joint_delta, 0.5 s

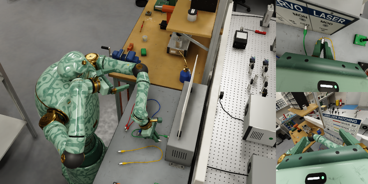R joints 116 39 -42 118 -113 86 19, 367 -47 565, 54 79 -29, 81 -58 -8, 110. L joints 102 5 -102 85 -140 89 61, 562 -32 121, 50 0 -86, 2 -100 2, 12. Torso joints 347. Base. Camera 752 -866 1475, -22 63 -75, 95 32 -1

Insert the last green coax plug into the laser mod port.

L490494503449508474466488 B500500500
